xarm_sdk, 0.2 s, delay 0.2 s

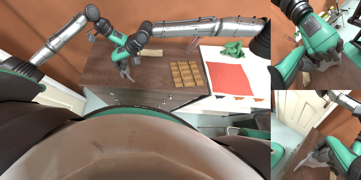R 348 126 317, 0 0 -100, -5 100 0, 0, tips 14 37 125, 21 52 126, 3 52 126, -13 48 122, -28 49 109. L 434 131 317, -1 0 -100, -4 100 0, 0, tips 16 -38 125, 21 -53 126, 4 -52 125, -13 -47 122, -28 -49 109. Base. Head 9 66. Camera 72 7 720, 38 6 -92, 15 -99 -1
right.set_servo_cartesian([348.0, 125.8, 316.8, -179.9, -0.1, -177.4])
right.set_gripper_position(0)
right.move_thumb(13.8, 37.2, 125.1)
right.move_index(21.4, 52.0, 125.8)
right.move_middle(3.2, 52.2, 126.3)
right.move_ring(-13.1, 48.5, 121.9)
right.move_little(-27.6, 49.2, 108.7)
left.set_servo_cartesian([433.7, 130.9, 316.8, -179.7, -0.5, -177.8])
left.set_gripper_position(0)
left.move_thumb(15.7, -37.9, 124.7)
left.move_index(21.5, -52.7, 126.1)
left.move_middle(4.1, -52.5, 125.0)
left.move_ring(-12.8, -47.4, 122.1)
left.move_little(-27.6, -48.6, 109.4)
base.move(0.0, 0.0, 0.0)
head.move(8.6, 65.8)

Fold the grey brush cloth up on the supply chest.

right.set_servo_cartesian([347.6, 126.4, 316.5, -179.9, -0.1, -177.5])
right.move_thumb(16.2, 51.4, 120.6)
right.move_index(20.6, 44.8, 123.1)
right.move_middle(3.9, 47.0, 123.9)
right.move_ring(-12.7, 46.8, 121.1)
right.move_little(-27.5, 49.1, 108.7)
left.set_servo_cartesian([434.3, 132.1, 316.6, -179.7, -0.4, -177.9])
left.move_thumb(16.5, -49.4, 120.6)
left.move_index(20.4, -43.6, 122.7)
left.move_middle(4.2, -50.5, 124.1)
left.move_ring(-12.7, -48.2, 122.0)
left.move_little(-27.5, -48.6, 109.4)
base.move(0.0, 54.4, 0.0)
head.move(8.5, 65.7)
